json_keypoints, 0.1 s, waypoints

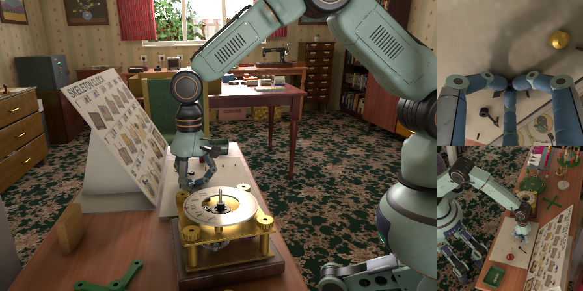R 498 184 9, 0 1 -100, 84 54 0, 10, tips 0 -13 132, 11 6 132, -11 6 132. Base. Camera 200 816 360, 32 -89 -33, -94 -33 -2
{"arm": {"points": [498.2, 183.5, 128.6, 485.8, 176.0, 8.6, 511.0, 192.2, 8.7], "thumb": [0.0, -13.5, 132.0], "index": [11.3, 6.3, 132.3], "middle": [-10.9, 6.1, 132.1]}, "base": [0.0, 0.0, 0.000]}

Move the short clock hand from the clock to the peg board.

{"arm": {"points": [498.1, 183.5, 127.7, 490.0, 178.7, 7.7, 506.8, 189.5, 7.8], "thumb": [0.0, -10.6, 130.4], "index": [7.1, 3.6, 129.4], "middle": [-6.1, 3.2, 128.6]}, "base": [-0.3, -0.4, 0.000]}
